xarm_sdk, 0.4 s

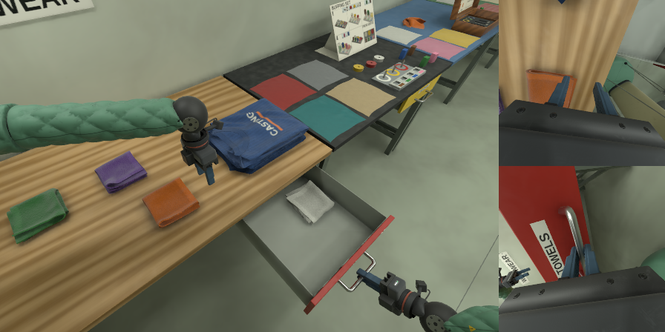R 390 -357 686, 68 57 -47, -36 -30 -88, 12. L 597 127 932, -7 -6 -100, -77 -63 9, 45. Base. Head 0 48. Camera 138 -2 1492, 66 0 -75, 0 -100 0
right.set_servo_cartesian([390.4, -356.7, 686.0, -117.8, 0.0, -50.2])
right.set_gripper_position(91)
left.set_servo_cartesian([597.2, 127.3, 932.2, 174.6, -0.1, -50.4])
left.set_gripper_position(349)
base.move(0.0, 0.0, 0.0)
head.move(-0.1, 48.1)

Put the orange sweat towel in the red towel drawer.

right.set_servo_cartesian([390.7, -357.6, 684.7, -118.0, 0.3, -50.4])
right.set_gripper_position(3)
left.set_servo_cartesian([612.1, 214.7, 920.5, 171.3, 0.2, -50.5])
